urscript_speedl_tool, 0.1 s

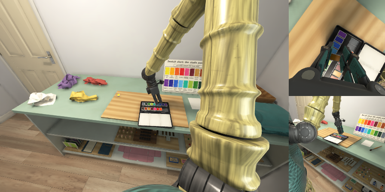R 100 494 628, 32 94 7, 18 2 -98, 29. Base. Head -40 36. Camera 572, 0 59 81, 100 0 0

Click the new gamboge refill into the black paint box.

speedl(in_tool([0.122, 0.130, 0.068, -0.22, 0.01, 0.60]), a=5)
rq_move(214)
set_base([0.000, 0.000, 0.00])
set_head([0.00, 0.00])
